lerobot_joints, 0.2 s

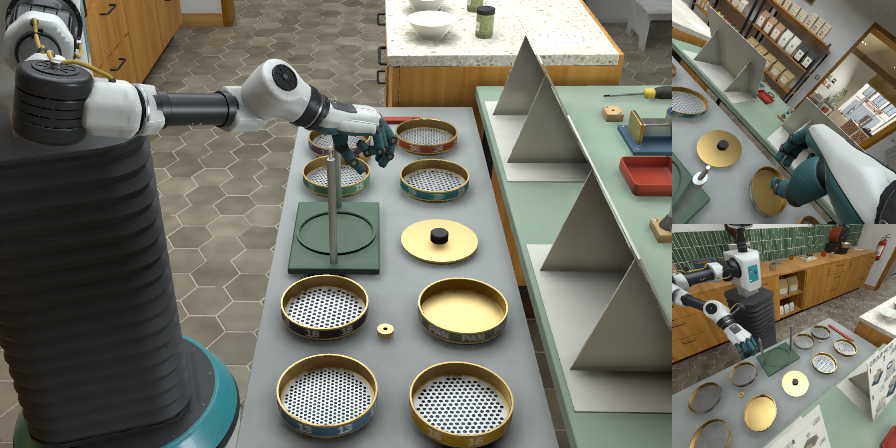R joints -14 95 115 41 -30 58, 518 -424 273, 30 0 -96, 96 0 30, 21, tips 15 29 125, 24 65 125, 6 65 125, -10 40 66, -21 39 60. Torso joints 328. Base. Camera 190 -1521 878, 20 82 -54, 97 -25 -2
{"j1.pos": -13.8, "j2.pos": 94.6, "j3.pos": 115.2, "j4.pos": 41.2, "j5.pos": -29.9, "j6.pos": 57.7, "grip.pos": 22, "thumb_x.pos": 14.9, "thumb_y.pos": 28.5, "thumb_z.pos": 124.5, "index_x.pos": 24.0, "index_y.pos": 65.0, "index_z.pos": 125.0, "middle_x.pos": 6.5, "middle_y.pos": 65.0, "middle_z.pos": 125.4, "ring_x.pos": -9.7, "ring_y.pos": 40.3, "ring_z.pos": 66.3, "little_x.pos": -21.2, "little_y.pos": 39.2, "little_z.pos": 59.8, "t1.pos": 328.0, "forward.pos": 0.0, "left.pos": 0.0, "turn_left.pos": 0.0}

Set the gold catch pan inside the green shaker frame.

{"j1.pos": -13.7, "j2.pos": 94.6, "j3.pos": 115.5, "j4.pos": 41.2, "j5.pos": -30.1, "j6.pos": 57.8, "grip.pos": 23, "thumb_x.pos": 15.0, "thumb_y.pos": 28.7, "thumb_z.pos": 124.5, "index_x.pos": 24.1, "index_y.pos": 65.0, "index_z.pos": 125.0, "middle_x.pos": 6.5, "middle_y.pos": 65.2, "middle_z.pos": 125.5, "ring_x.pos": -9.8, "ring_y.pos": 40.4, "ring_z.pos": 65.5, "little_x.pos": -20.9, "little_y.pos": 39.4, "little_z.pos": 60.1, "t1.pos": 328.0, "forward.pos": 0.0, "left.pos": -0.9, "turn_left.pos": 0.0}
